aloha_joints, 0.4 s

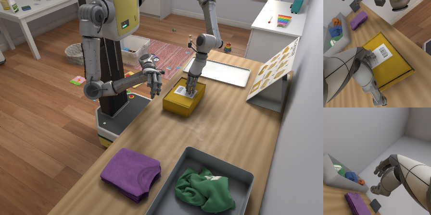R joints 8 28 -26 118 -63 -90 56, 545 -403 976, 40 -75 -53, 49 -31 81, 39, tips 14 23 134, 26 78 135, 7 79 135, -11 44 71. L joints 100 21 -122 70 -32 36 123, 612 -81 864, 0 25 -97, 1 97 25, 104, tips 8 20 127, 25 -122 129, 4 -136 127, -11 -123 125. Torso joints 702. Base. Camera 963 -1081 1633, -36 64 -68, 87 49 0
[1.749, 0.369, -2.133, 1.213, -0.554, 0.620, 2.149, 1.00, 0.008, 0.020, 0.127, 0.025, -0.122, 0.129, 0.004, -0.136, 0.127, -0.011, -0.123, 0.125, 0.144, 0.490, -0.451, 2.065, -1.105, -1.567, 0.981, 0.38, 0.014, 0.023, 0.134, 0.026, 0.078, 0.135, 0.007, 0.079, 0.135, -0.011, 0.044, 0.071, 0.702, 0.000, 0.000, 0.000]

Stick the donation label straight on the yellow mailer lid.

[1.831, 0.381, -2.184, 1.406, -0.601, 0.510, 2.278, 1.00, 0.008, 0.020, 0.127, 0.025, -0.123, 0.129, 0.006, -0.124, 0.130, -0.011, -0.123, 0.126, 0.143, 0.490, -0.451, 2.066, -1.105, -1.567, 0.982, 0.69, 0.011, 0.006, 0.134, 0.026, 0.096, 0.135, 0.007, 0.097, 0.135, -0.011, 0.044, 0.071, 0.702, 0.000, 0.000, 0.000]
